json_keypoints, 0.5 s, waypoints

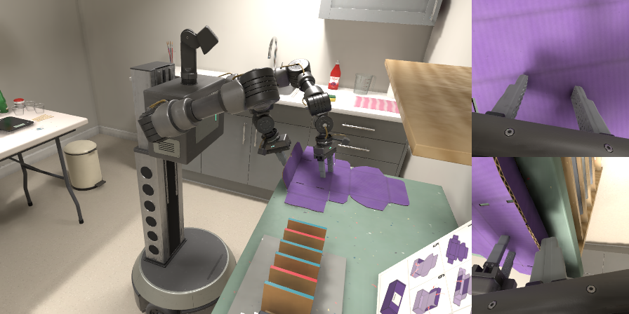R 462 32 921, 44 28 -85, -90 7 -44, 0. L 627 111 877, 25 -10 -96, -34 -94 0, 60. Base. Camera 651 -1079 1491, -30 84 -45, 93 36 5
{"right": {"points": [409.7, -1.6, 1023.1, 471.4, 30.9, 924.9, 453.5, 32.3, 916.2]}, "left": {"points": [597.5, 122.0, 993.0, 613.7, 73.0, 877.6, 641.2, 148.1, 877.3]}, "base": [0.0, 0.0, 0.000]}

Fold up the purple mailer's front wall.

{"right": {"points": [507.0, -14.2, 1019.6, 551.1, 15.0, 911.4, 531.7, 16.0, 905.7]}, "left": {"points": [598.3, 122.5, 982.8, 612.8, 74.2, 866.8, 641.1, 149.1, 866.8]}}
